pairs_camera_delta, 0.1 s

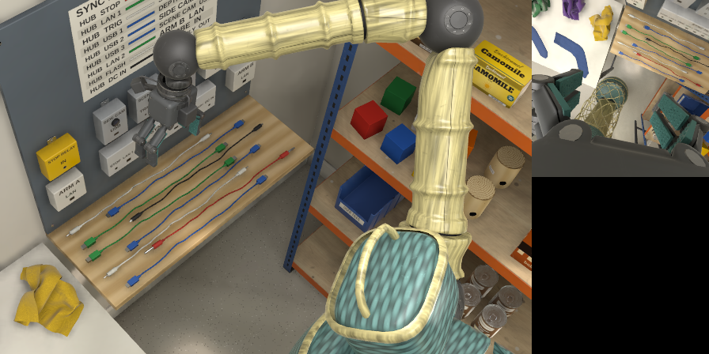R -197 -67 1395, -18 64 74, 60 -53 60, 112. Base. Camera 1696, 11 -56 -82

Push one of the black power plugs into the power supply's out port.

position x=-18 y=+21 z=+32 rotation rx=-2.8 ry=-3.1 rz=+1.1 | base forward=+0 left=+0 turn_left=+0.0
